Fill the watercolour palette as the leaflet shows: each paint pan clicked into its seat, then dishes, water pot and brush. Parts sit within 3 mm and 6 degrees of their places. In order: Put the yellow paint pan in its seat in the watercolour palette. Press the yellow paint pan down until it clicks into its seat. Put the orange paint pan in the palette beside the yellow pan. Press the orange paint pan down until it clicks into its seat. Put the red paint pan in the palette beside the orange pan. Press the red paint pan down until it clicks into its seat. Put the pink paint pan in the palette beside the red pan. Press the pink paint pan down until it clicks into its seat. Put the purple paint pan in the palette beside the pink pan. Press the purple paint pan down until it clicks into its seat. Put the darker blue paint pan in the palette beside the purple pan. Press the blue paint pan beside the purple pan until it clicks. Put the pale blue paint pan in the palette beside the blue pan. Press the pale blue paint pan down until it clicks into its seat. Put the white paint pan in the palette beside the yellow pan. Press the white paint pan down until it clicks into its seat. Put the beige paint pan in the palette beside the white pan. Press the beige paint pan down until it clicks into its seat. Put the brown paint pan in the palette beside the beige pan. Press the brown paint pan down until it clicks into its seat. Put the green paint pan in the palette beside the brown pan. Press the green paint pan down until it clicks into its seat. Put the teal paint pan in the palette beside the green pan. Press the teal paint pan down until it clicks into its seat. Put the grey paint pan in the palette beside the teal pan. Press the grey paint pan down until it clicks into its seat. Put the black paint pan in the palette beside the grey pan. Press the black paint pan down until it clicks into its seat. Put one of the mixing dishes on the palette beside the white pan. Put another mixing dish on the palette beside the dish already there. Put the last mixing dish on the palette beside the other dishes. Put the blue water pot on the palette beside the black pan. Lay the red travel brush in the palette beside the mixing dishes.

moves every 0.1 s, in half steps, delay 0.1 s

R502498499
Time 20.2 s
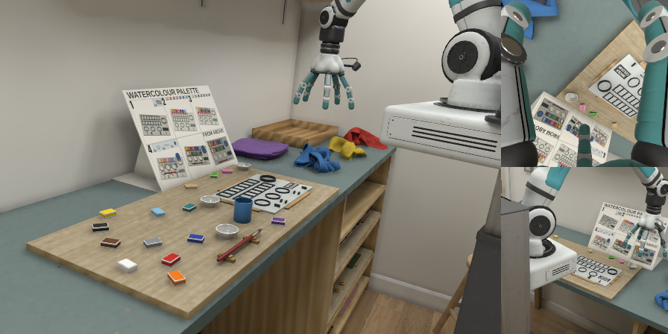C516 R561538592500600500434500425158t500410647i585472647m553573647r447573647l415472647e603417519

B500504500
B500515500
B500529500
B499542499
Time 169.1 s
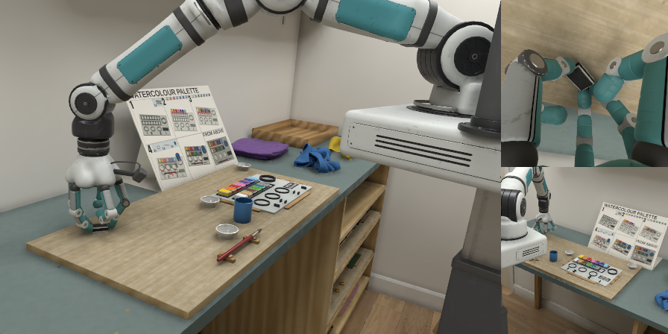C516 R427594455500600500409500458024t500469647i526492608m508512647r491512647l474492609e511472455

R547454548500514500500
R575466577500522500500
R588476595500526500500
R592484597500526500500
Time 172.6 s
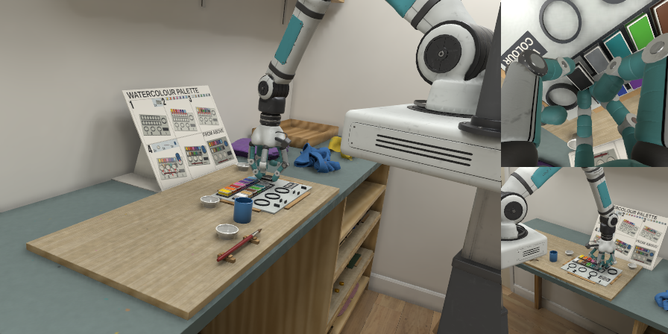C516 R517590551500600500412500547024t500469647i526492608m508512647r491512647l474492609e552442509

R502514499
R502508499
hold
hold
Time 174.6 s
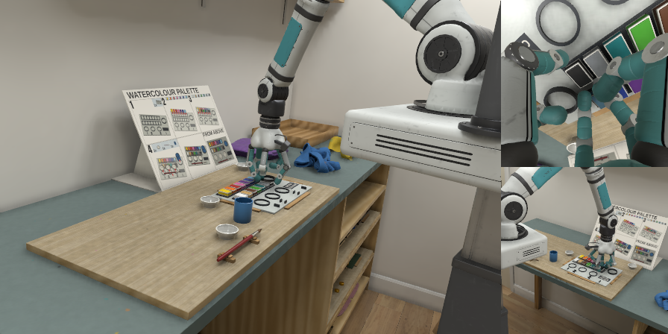C516 R517591551500600500412500547035t500459647i526492608m511514647r489515647l474492609e552442509

R459486522507502513500
R468504518504502509500
R489514505
R502518499
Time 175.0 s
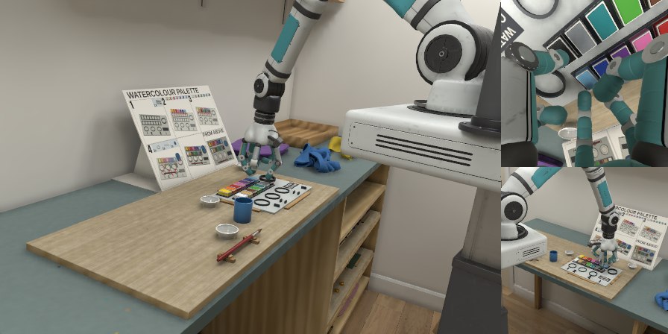C516 R511590554494600503412493548035t500459647i526492608m511514647r489515647l474492609e551442509

R503518498
R502518499
Rt500498502
Rt500496503
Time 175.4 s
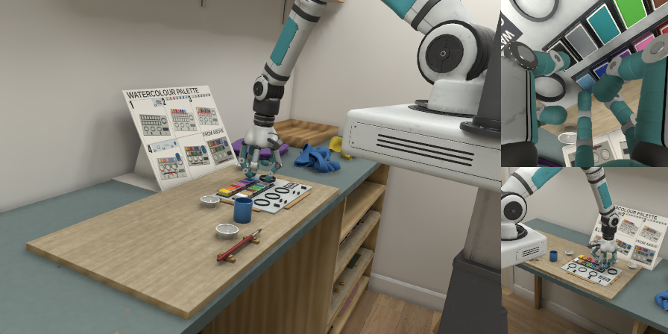C516 R511591554495600502412495548034t500461645i526492608m511514647r489515647l474492609e550444510

Rt500496504
R502510499t500495504
R500492497t500494504
R495472486t500494502
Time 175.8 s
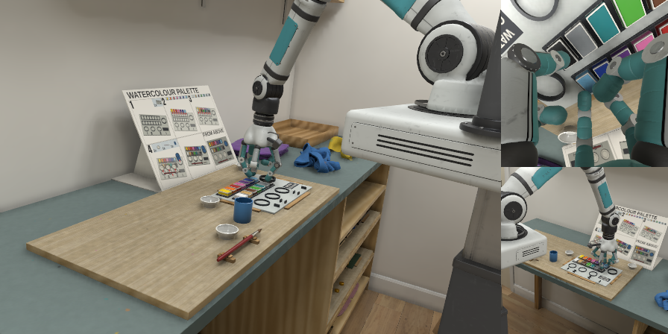C516 R511590554495600502412495548036t500459649i526492608m511514647r489515647l474492609e551443509

R476460453502500503500t500496500
R455460417500500500500t500502498
R441472394498500497500t500503498
R438484390498500497500t500503498
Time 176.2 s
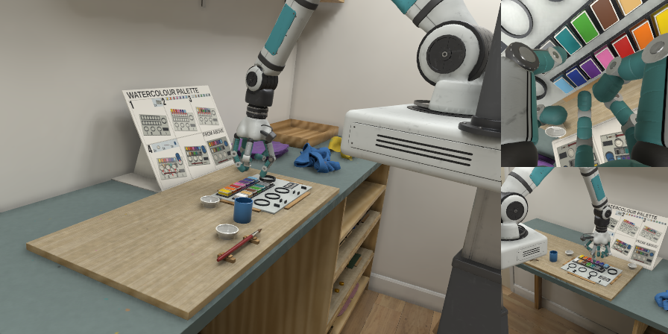C516 R502583539496600502412495548036t500457648i526492608m511514647r489515647l474492609e548436499

R438492390498500497500t500502499
R441498390498500497500
R443506393498500497500
R447512403496500498500
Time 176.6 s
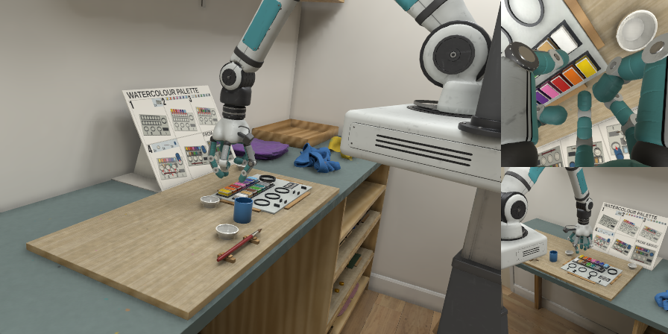C516 R488583515499600502412498548035t500459647i526492608m511514647r489515647l474492609e539436486

R459512426
R475508452497500500500
R489502478
R498500494
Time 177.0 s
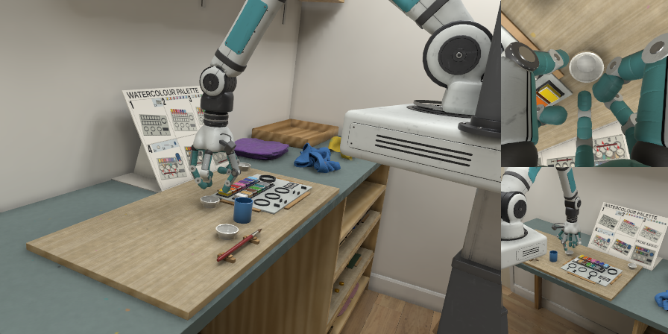C516 R481585503500600500412500548035t500459647i526492608m511514647r489515647l474492609e535438481

hold
hold
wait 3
R504498502
hold
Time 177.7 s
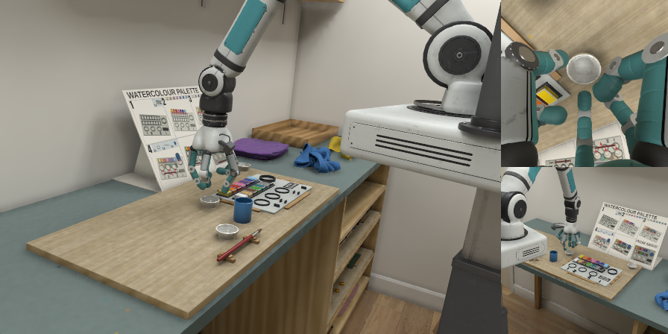C516 R481585503500600500412500548035t500459647i526492608m511514647r489515647l474492609e535438481

hold
hold
Rt500506500m503505500r497505500
hold
Rm503505500r497504500
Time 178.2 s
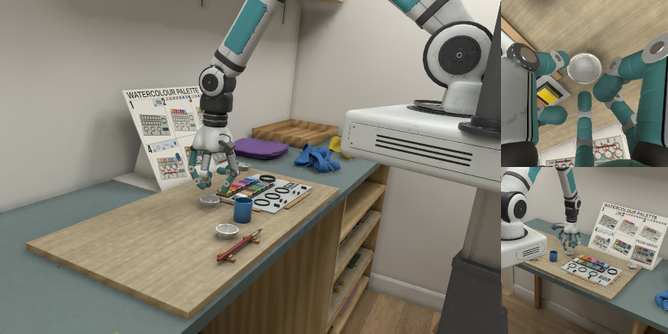C516 R481585503500600500412500548037t500464647i526492608m513517647r488518647l474492609e535438481

Rm503505499r496504499
Rm503505499r496504499
Rm504505500r497504499
Rm505506501r496506500
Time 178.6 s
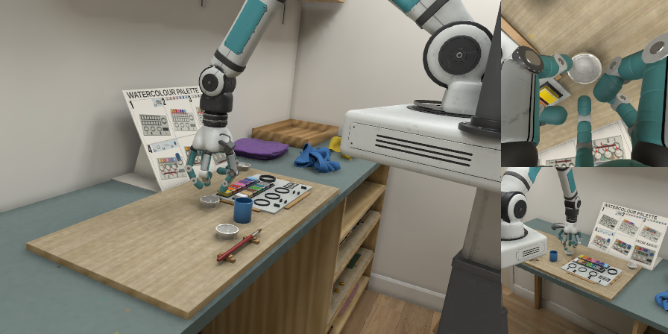C516 R481585503500600500412500548043t500465647i526492608m516522646r484521646l474492609e535438481

Rm504505501r496506501
hold
hold
R504512499
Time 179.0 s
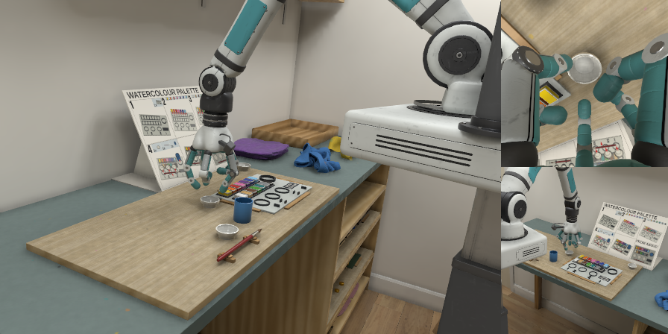C516 R481585503500600500412500548052t500465647i526492608m520527647r480527647l474492609e535438481

R503526498
R502530499
R503528500
R504522499
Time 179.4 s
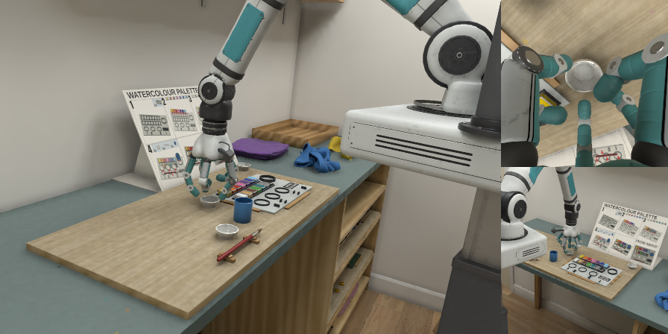C516 R481591503500600500412500548053t500465647i526492608m520527647r480528647l474492609e532442482

R503514500
R503508500
hold
hold
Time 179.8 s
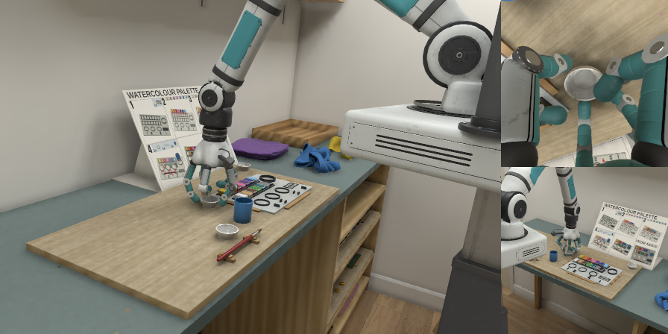C516 R482594503500600500412500548053t500465647i526492608m520527647r480528647l474492609e530443483

hold
Rt500507500m497496500r503496500
hold
Rt500505500m497496500r503496500
Rt500503499m497496499r502497500
Rt500504498m496495499r504495499
Rt500506498m495493498r505494498
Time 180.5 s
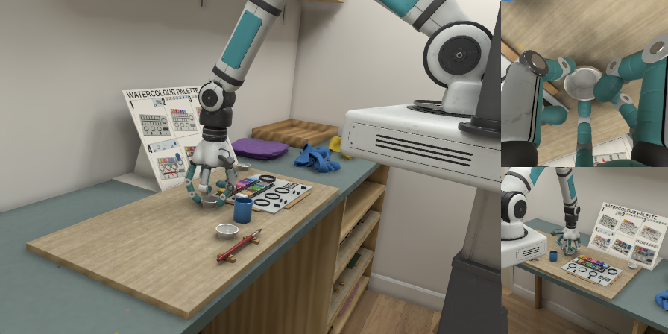C516 R482594503500600500412500548044t500470647i526492608m518524647r482524648l474492609e531443483

Rt500508497m494492497r506493497
Rt500509497m494492496r506492496
Rt500511496r506493496
hold
hold
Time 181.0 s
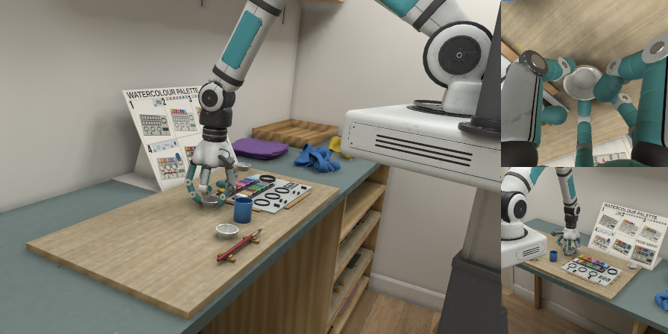C516 R482594503500600500412500548043t500470647i526492608m517524647r483523647l474492609e531443483

R511474502
R526452506
R566444516
R603452527
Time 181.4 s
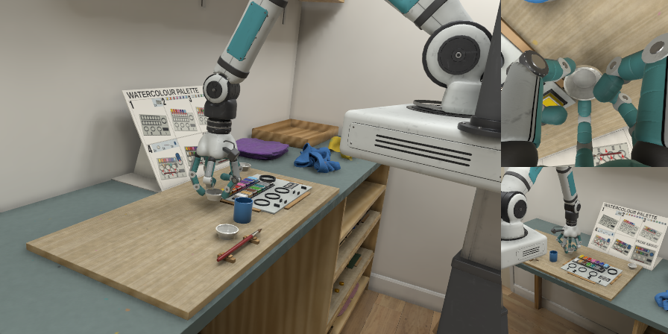C516 R488586505499600500412500548043t500470647i526492608m518524647r483524647l474492609e537436482

R621478531
R619508528
R590526522
R555528512
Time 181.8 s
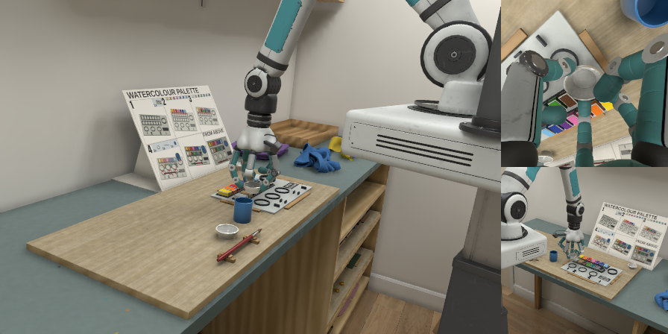C516 R512586511499600500412499548043t500470647i526492608m518524647r483524647l474492609e547430488

R526518506
hold
R503498500
hold
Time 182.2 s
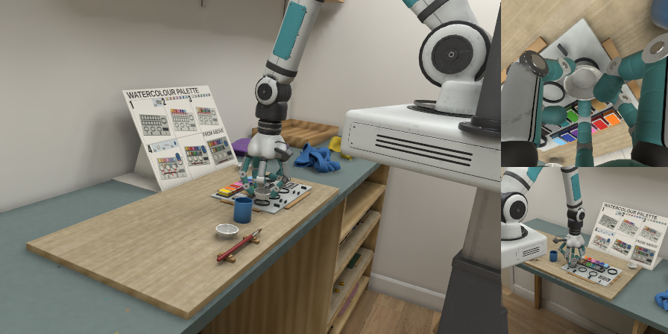C516 R515588511500600500412500548043t500470647i526492608m518524647r483524647l474492609e547431489

R503500500
R503506500
R501512502502500499500
R501512502
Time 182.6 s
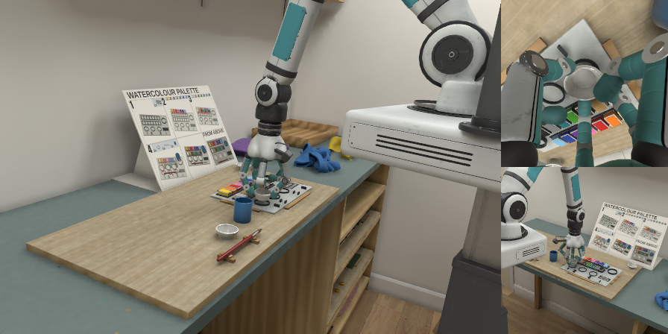C516 R515590511500600500412500548043t500470647i526492608m518524647r483524647l474492609e546432490

R503510500
R504506499
R503504500
hold
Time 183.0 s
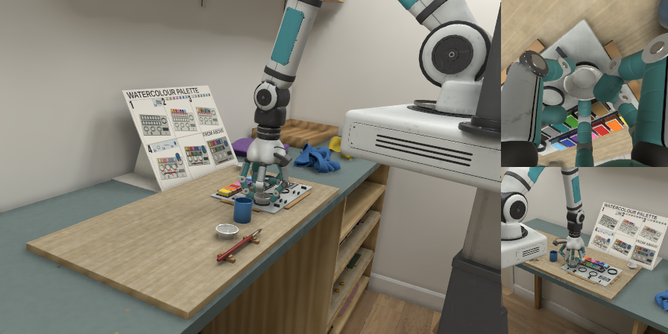C516 R515592511500600501412500548043t500470647i526492608m518524647r483524647l474492609e544434491

R502500499
hold
hold
Rt500492500m503504500r497504500
Rt500489499m504505500r496505500
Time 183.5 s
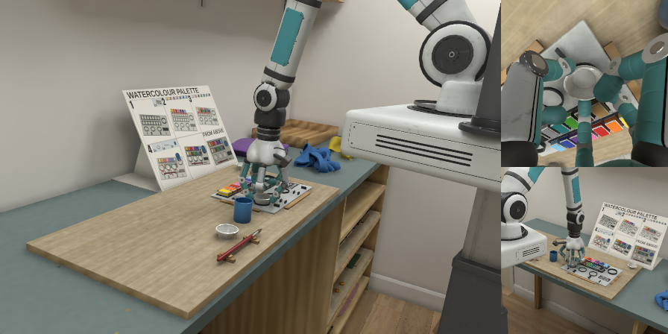C516 R515592511500600501412500548043t500470647i526492608m518524647r483524647l474492609e544434491

Rt500491498m504505499r496505499
Rt500495500m502504500r498504500
Rt500502501m500501500r499501500
Rt500504501
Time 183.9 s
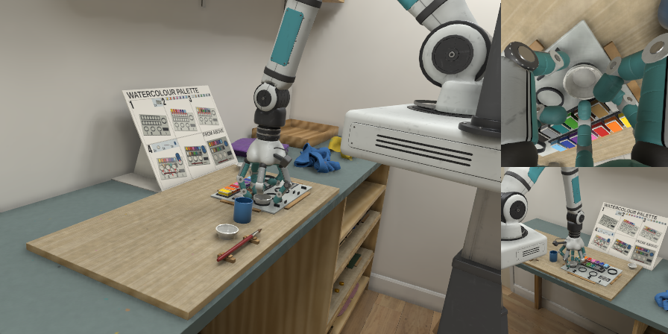C516 R515592511500600501412500548058t500460646i526492608m521529647r479529646l474492609e544434491

Rt500505500m499499500r500499500
hold
hold
R504478502
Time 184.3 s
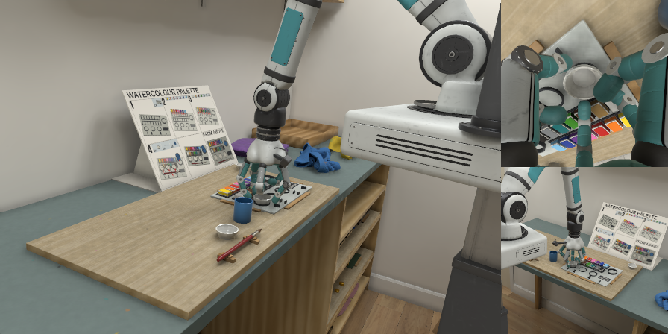C516 R515592511500600501412500548054t500465647i526492608m520528647r479528647l474492609e544434491

R503456510
R496452545
R488462585
R483476611
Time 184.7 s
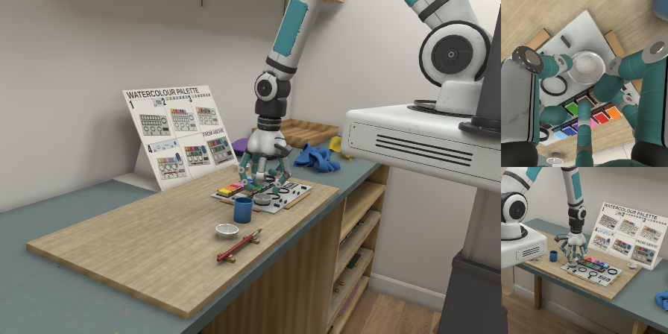C516 R514584518500600501412500548054t500465647i526492608m520528647r479528646l474492609e550430492

R482488619
R482492619500500500500
R484494618
R484496618
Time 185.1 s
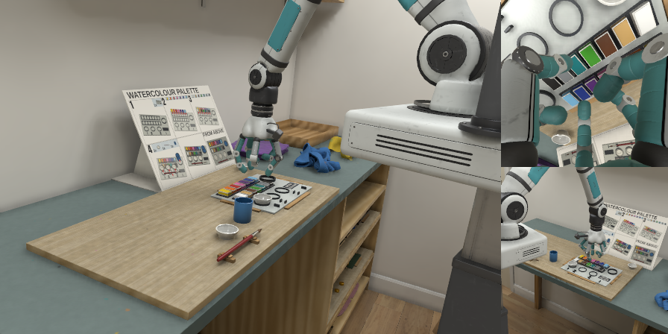C516 R509581543500600500412500548054t500465647i526492608m520528647r479528646l474492609e551437503

R482498619
R482502619
R484508618
R483512613
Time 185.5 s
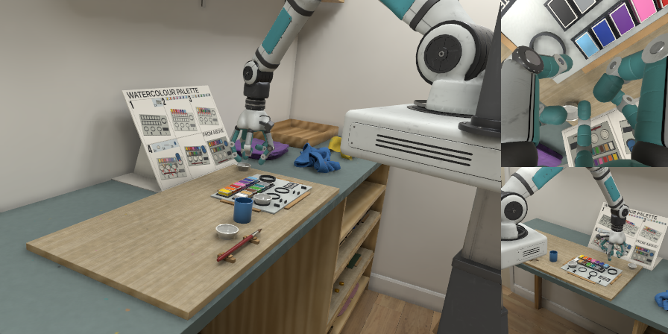C516 R505582570500600500412501548054t500465647i526492608m520528647r479528646l474492609e550449514

R485512602
R489510577
R493506549
R496500522
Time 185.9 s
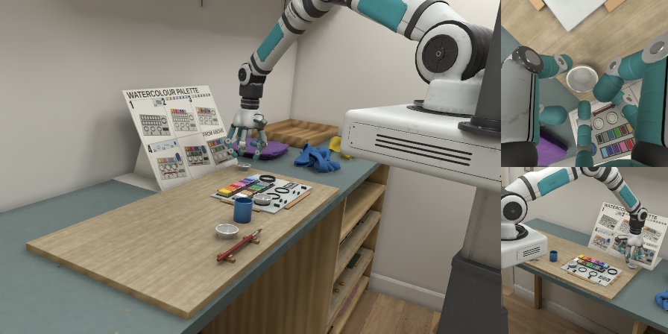C516 R502585589500600499412501548054t500465647i526492608m520528647r479528646l474492609e549462522

R501498504
hold
R502498499
R500500500
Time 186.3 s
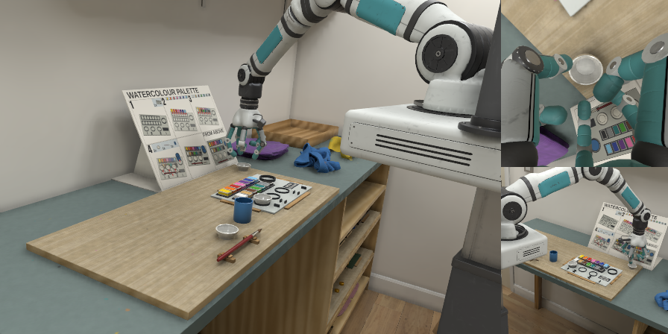C516 R502585591500600500412500548054t500465647i526492608m520528647r479528646l474492609e549463523

R500512500
R500524497
R500532497
R502530499
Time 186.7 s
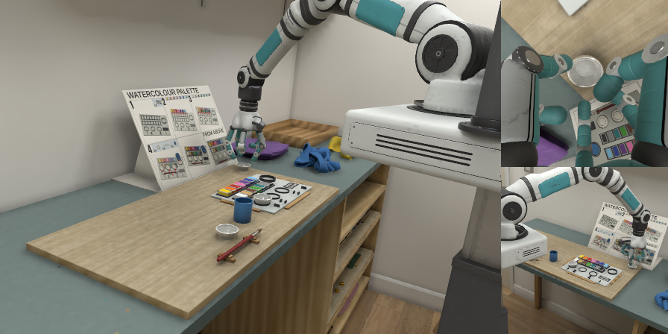C516 R502588591500600500412500548054t500465647i526492608m520528647r479528646l474492609e549465523

R502522499
R502514499
R502506499
hold
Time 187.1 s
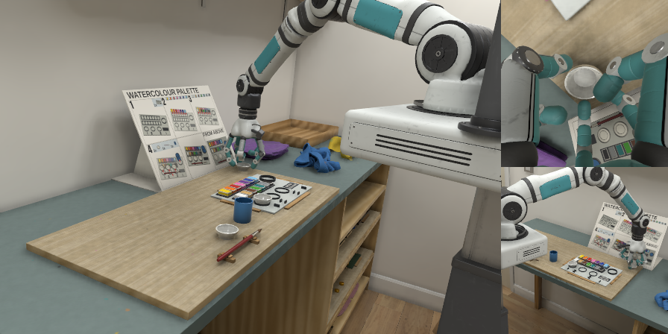C516 R502593591500600500412500548054t500465647i526492608m520528647r479528646l474492609e548469524

hold
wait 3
R500498497
hold
hold
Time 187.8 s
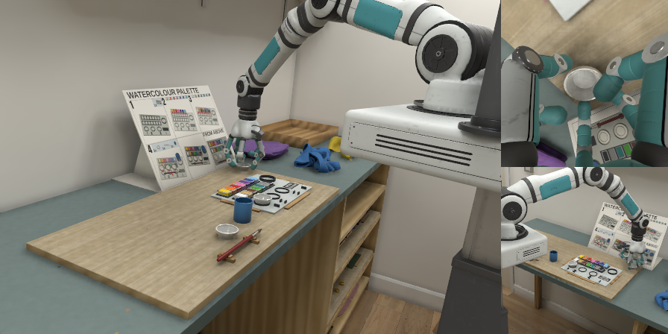C516 R501594591500600500412500548054t500465647i526492608m520528647r479528646l474492609e548469524

hold
Rt500506500m496495500r504495500
hold
Rt500505500m497496500
Rt500504500m498497499r503497500
Rt500506499m498496499r504495499
Rt500507498m497494498r505493498
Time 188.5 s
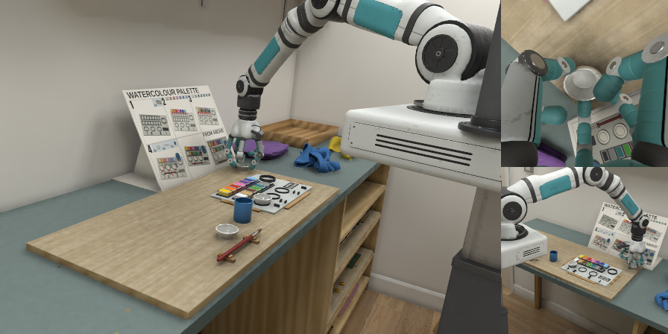C516 R501594591500600500412500548045t500470648i526492608m518525647r482525647l474492609e548469524

Rt500508497m496493497r506492497
Rt500509496m495492496r506491496
Rt500510495m493492496r507491495
hold
hold
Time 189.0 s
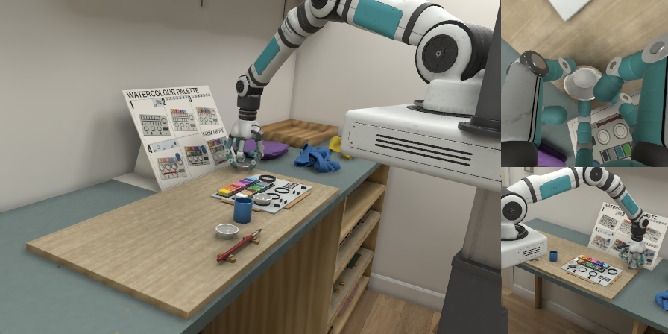C516 R501594591500600500412500548043t500470647i526492608m518523647r483524647l474492609e548469524

R504478495
R507458483
R517450448
R528456413
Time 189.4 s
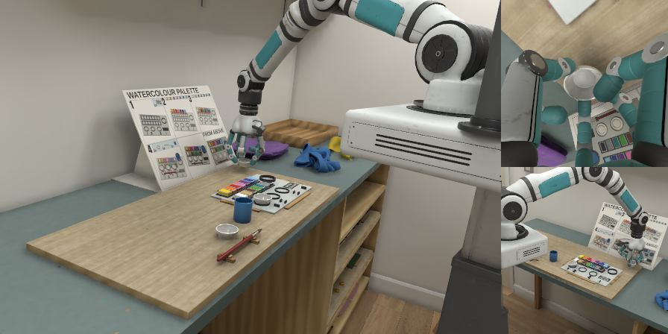C516 R503587586500600500412500548043t500470647i526492608m518523647r483524647l474492609e549460521

R536464393
R537474384
R539486383
R539496383
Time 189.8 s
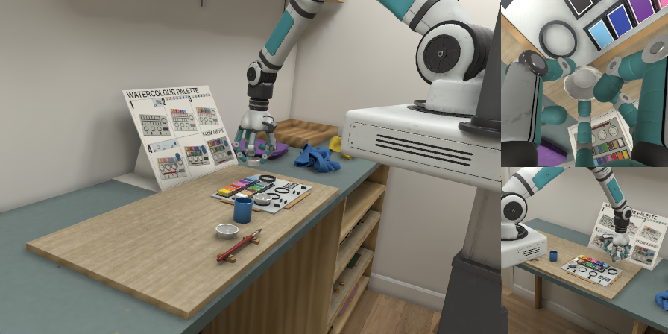C516 R511582562500600501412499548043t500470647i526492608m518523647r483524647l474492609e553441509

R539506383
R539510383497498500500
R538516389
R534518399
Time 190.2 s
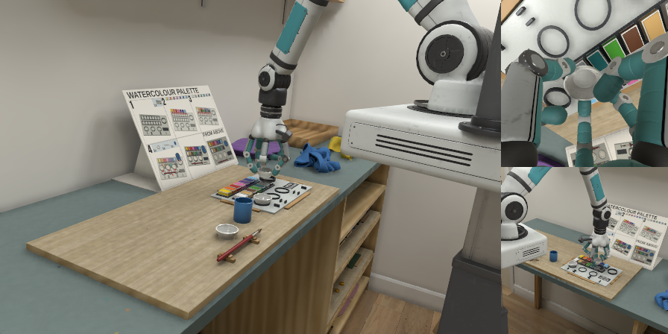C516 R519584536500600500412500547043t500470647i526492608m518523647r483524647l474492609e554433500

R523522426
R517522456
R510514480
hold
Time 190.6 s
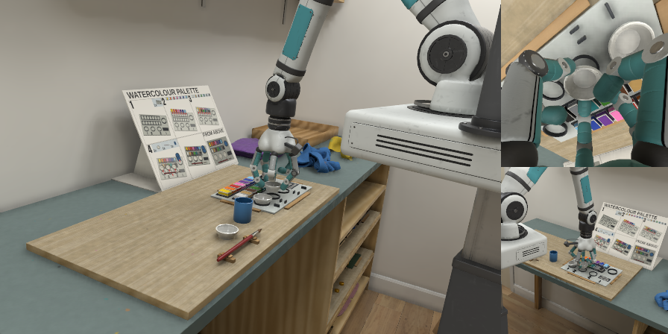C516 R522588525500600500412500547043t500470647i526492608m518523647r483523647l474492609e552432497

hold
R503504500
R503510500
R503512500
R501510502
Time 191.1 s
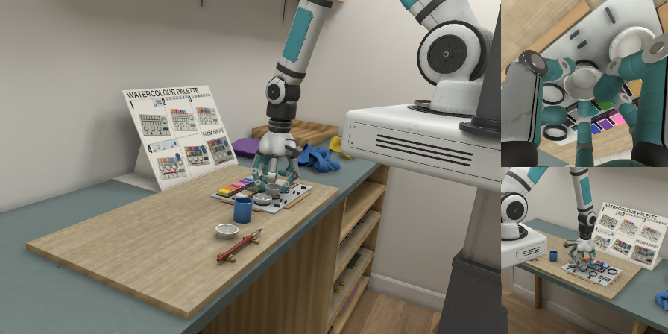C516 R522590525500600500412500547043t500470647i526492608m518523647r483523647l474492609e551433498

R502508499
R502504499
hold
hold
